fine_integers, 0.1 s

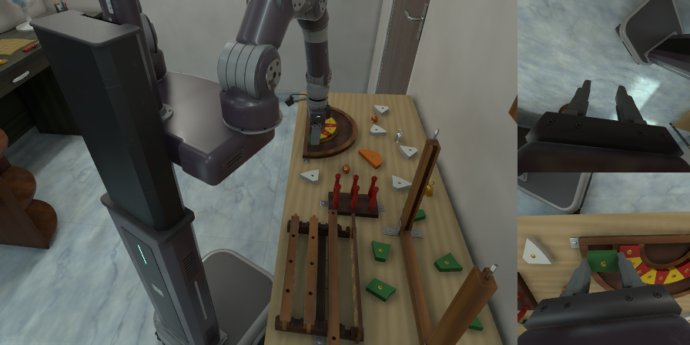R 448 -136 63, 0 0 -100, 79 61 0, 49. L 151 384 151, 0 0 -100, -76 -65 0, 47. Base. Camera -438 -603 745, 59 48 -65, 60 -80 -4
44796,-13629,6329,-13914,-28158,-54,4903,15065,38402,15133,28484,-13224,2,4671,0,0,0

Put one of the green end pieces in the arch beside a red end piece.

44448,-13925,4929,-13934,-28206,15,4445,15068,38394,15134,28481,-13224,-2,4671,-3,-7,2
